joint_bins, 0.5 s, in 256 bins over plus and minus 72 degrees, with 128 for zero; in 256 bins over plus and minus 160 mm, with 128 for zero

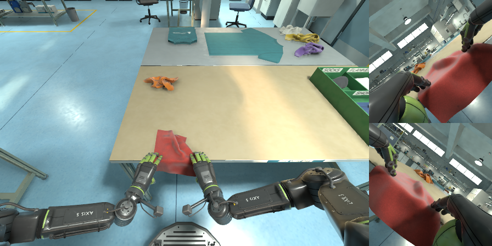R joints 43 32 -113 107 -44 -76 112, 387 -48 785, 55 14 -82, 80 21 57, 96, tips 15 -10 123, 21 105 124, 4 105 125, -13 105 122, -28 103 103. L joints 23 47 -88 110 -56 -58 107, 384 124 784, 55 -14 -82, -79 22 -57, 96, tips 15 10 124, 21 -102 125, 4 -104 125, -13 -105 122, -28 -103 103. Torso joints 476. Base. Head 0 50. Camera 98 1 1440, 64 0 -77, 0 -100 0

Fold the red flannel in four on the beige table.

128 128 128 128 128 128 128 255 128 128 128 128 127 129 128 128 128 128 128 128 128 128 128 128 128 128 128 128 128 128 255 128 128 128 128 127 128 128 128 128 128 128 128 128 128 128 128 128 128 128 128 128
